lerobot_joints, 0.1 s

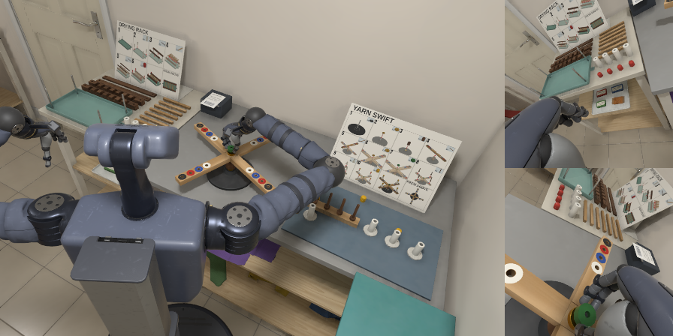R joints 92 54 -88 103 88 -57 8, 566 -184 138, -1 -1 -100, 74 67 -1, 21, tips 14 29 124, 24 66 125, 6 65 124, -10 40 60, -21 40 54. L joints 80 98 -50 133 90 -81 37, 379 372 242, 0 0 -100, -100 0 0, 96, tips 15 12 123, 21 -106 124, 4 -106 125, -13 -107 122, -28 -104 102. Torso joints 622. Base. Camera -444 -218 1009, 72 -4 -69, 1 -100 7
{"right_j1.pos": 92.5, "right_j2.pos": 54.3, "right_j3.pos": -87.9, "right_j4.pos": 102.5, "right_j5.pos": 87.8, "right_j6.pos": -57.5, "right_j7.pos": 7.7, "right_grip.pos": 22, "right_thumb_x.pos": 14.3, "right_thumb_y.pos": 28.9, "right_thumb_z.pos": 124.0, "right_index_x.pos": 24.0, "right_index_y.pos": 65.7, "right_index_z.pos": 124.9, "right_middle_x.pos": 5.7, "right_middle_y.pos": 65.1, "right_middle_z.pos": 124.5, "right_ring_x.pos": -9.7, "right_ring_y.pos": 40.3, "right_ring_z.pos": 59.9, "right_little_x.pos": -21.2, "right_little_y.pos": 39.6, "right_little_z.pos": 54.0, "left_j1.pos": 80.5, "left_j2.pos": 98.2, "left_j3.pos": -50.3, "left_j4.pos": 132.7, "left_j5.pos": 89.9, "left_j6.pos": -81.2, "left_j7.pos": 36.7, "left_grip.pos": 100, "left_thumb_x.pos": 15.1, "left_thumb_y.pos": 12.0, "left_thumb_z.pos": 123.1, "left_index_x.pos": 21.1, "left_index_y.pos": -105.7, "left_index_z.pos": 124.2, "left_middle_x.pos": 4.0, "left_middle_y.pos": -106.2, "left_middle_z.pos": 125.3, "left_ring_x.pos": -12.5, "left_ring_y.pos": -106.9, "left_ring_z.pos": 121.5, "left_little_x.pos": -28.1, "left_little_y.pos": -104.4, "left_little_z.pos": 102.2, "t1.pos": 622.2, "forward.pos": 0.0, "left.pos": 0.0, "turn_left.pos": 0.0}

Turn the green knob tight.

{"right_j1.pos": 94.6, "right_j2.pos": 53.1, "right_j3.pos": -90.2, "right_j4.pos": 108.7, "right_j5.pos": 71.0, "right_j6.pos": -63.2, "right_j7.pos": 40.3, "right_grip.pos": 7, "right_thumb_x.pos": 16.2, "right_thumb_y.pos": 37.9, "right_thumb_z.pos": 121.5, "right_index_x.pos": 23.0, "right_index_y.pos": 62.2, "right_index_z.pos": 123.9, "right_middle_x.pos": 6.2, "right_middle_y.pos": 62.6, "right_middle_z.pos": 123.5, "right_ring_x.pos": -9.7, "right_ring_y.pos": 40.9, "right_ring_z.pos": 58.2, "right_little_x.pos": -21.1, "right_little_y.pos": 40.5, "right_little_z.pos": 52.7, "left_j1.pos": 80.4, "left_j2.pos": 98.2, "left_j3.pos": -50.4, "left_j4.pos": 132.6, "left_j5.pos": 89.9, "left_j6.pos": -81.1, "left_j7.pos": 36.6, "left_grip.pos": 100, "left_thumb_x.pos": 15.1, "left_thumb_y.pos": 12.0, "left_thumb_z.pos": 123.1, "left_index_x.pos": 21.1, "left_index_y.pos": -105.7, "left_index_z.pos": 124.2, "left_middle_x.pos": 4.0, "left_middle_y.pos": -106.2, "left_middle_z.pos": 125.3, "left_ring_x.pos": -12.5, "left_ring_y.pos": -106.9, "left_ring_z.pos": 121.5, "left_little_x.pos": -28.1, "left_little_y.pos": -104.4, "left_little_z.pos": 102.2, "t1.pos": 622.1, "forward.pos": 0.0, "left.pos": 0.1, "turn_left.pos": 0.0}
